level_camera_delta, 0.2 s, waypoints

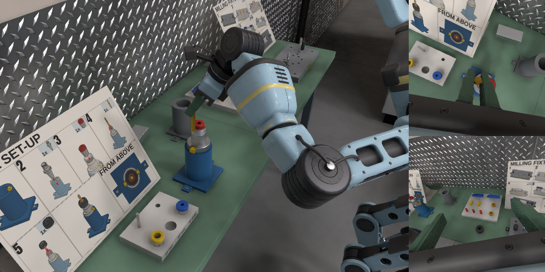R 470 315 1280, -92 40 6, 7 1 100, 110. L -25 489 772, -52 84 14, 26 0 96, 11. Base. Camera 739, 1 59 80, 100 -1 0

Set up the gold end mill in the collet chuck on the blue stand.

R500500500 L520485524500502500490 B500500500
